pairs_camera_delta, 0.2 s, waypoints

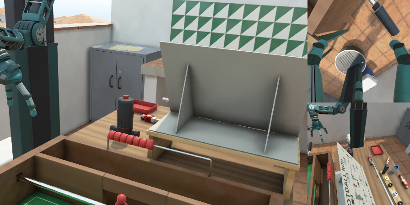R -468 23 1000, -5 95 29, -99 -9 13, 148, tips 0 -84 153, 73 42 153, -73 42 153. Camera 480, 6 -95 -31

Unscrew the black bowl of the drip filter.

noop
